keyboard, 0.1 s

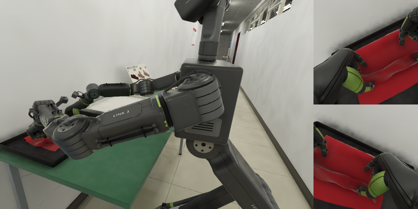R -439 423 808, -9 96 -28, -94 1 33, 27, tips 16 17 124, 15 76 125, 6 43 74, -10 40 66, -21 39 60. L -473 426 674, 11 96 27, 94 -1 -34, 28, tips 15 -17 125, 15 -77 125, 6 -44 74, -10 -40 66, -21 -39 60. Base. Camera 1235, 2 33 94, 100 -6 0

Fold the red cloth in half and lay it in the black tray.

L> x1
